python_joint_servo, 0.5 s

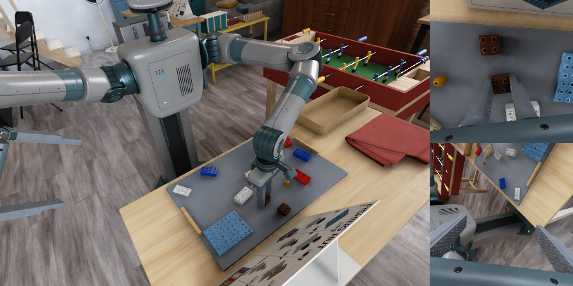R joints -40 124 38 67 161 -111 -12, 510 -444 386, -33 66 -68, 23 -64 -74, 128. L joints 96 14 -109 87 -83 73 -97, 633 20 29, 0 0 -100, 21 -98 0, 30. Torso joints 613. Camera 989 -353 732, -66 38 -65, 57 82 -10
right.servo_j([-0.692, 2.167, 0.660, 1.178, 2.818, -1.945, -0.207])
right.gripper.move(0.128)
left.servo_j([1.680, 0.251, -1.899, 1.520, -1.446, 1.278, -1.693])
left.gripper.move(0.030)
torso.move(0.613)

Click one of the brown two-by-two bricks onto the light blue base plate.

right.servo_j([-0.693, 2.166, 0.660, 1.176, 2.818, -1.946, -0.208])
left.servo_j([1.708, 0.184, -1.861, 1.462, -1.407, 1.324, -1.750])
left.gripper.move(0.018)
